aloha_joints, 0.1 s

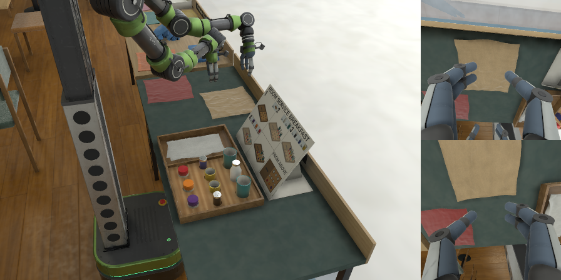R joints -45 27 65 31 -67 127, 469 238 189, 0 -1 -100, 5 -100 1, 49, tips 0 -34 146, 12 32 147, -12 32 147. L joints 10 34 54 39 -94 83, 658 255 189, 0 0 -100, 5 -100 0, 49, tips 0 34 146, 12 -32 147, -12 -33 147. Torso joints 811. Base. Camera 105 -1379 1135, 17 76 -63, 98 -22 -1
[0.178, 0.591, 0.950, 0.689, -1.633, 1.451, 0.39, 0.000, 0.034, 0.146, 0.012, -0.032, 0.147, -0.012, -0.033, 0.147, -0.786, 0.476, 1.140, 0.536, -1.163, 2.208, 0.39, 0.000, -0.034, 0.146, 0.012, 0.032, 0.147, -0.012, 0.032, 0.147, 0.811, 0.000, 0.000, 0.000]

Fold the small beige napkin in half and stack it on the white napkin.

[0.188, 0.637, 0.878, 0.685, -1.616, 1.424, 0.39, 0.000, 0.033, 0.146, 0.012, -0.033, 0.147, -0.012, -0.032, 0.147, -0.785, 0.509, 1.092, 0.541, -1.147, 2.196, 0.39, 0.000, -0.033, 0.146, 0.012, 0.033, 0.147, -0.012, 0.032, 0.147, 0.811, 0.000, 0.000, 0.000]
